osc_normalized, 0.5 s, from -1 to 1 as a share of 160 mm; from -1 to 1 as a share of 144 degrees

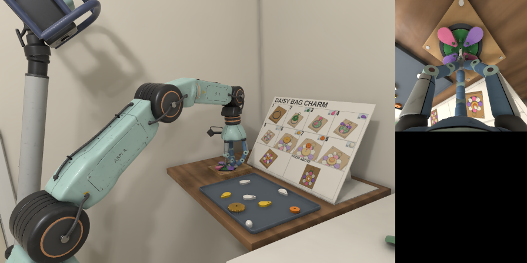R 597 217 42, 1 -1 -100, 98 22 0, 11, tips 0 -12 146, 13 7 147, -12 6 147. Base. Camera 27 -596 390, 45 87 -22, 88 -47 -7

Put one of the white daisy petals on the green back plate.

[0.001, -0.003, -0.005, 0.000, 0.000, 0.000, 0.70, 0.000, -0.053, 0.007, 0.054, 0.032, 0.016, -0.044, 0.031, 0.013, 0.000, 0.000, 0.000]
